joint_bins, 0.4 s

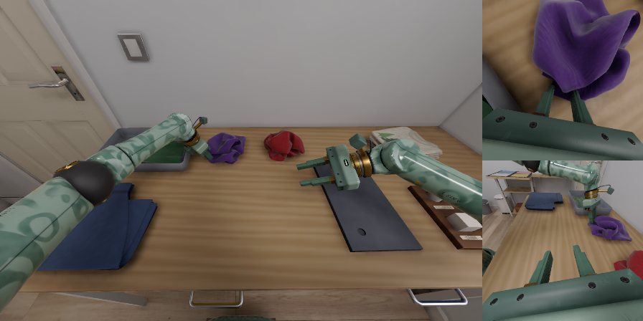R joints 52 63 -51 107 142 -61 -67, 479 -176 150, 11 89 -44, 97 0 25, 40. L joints 78 17 -69 46 93 -74 -1, 699 146 17, 28 -27 -92, -72 -70 -1, 32. Torso joints 261. Base. Head 0 46. Camera 179 0 517, 70 0 -72, 0 -100 0

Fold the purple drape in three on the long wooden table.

128 128 128 128 128 128 128 94 126 135 128 140 127 127 133 75 128 128 128 128 128 128
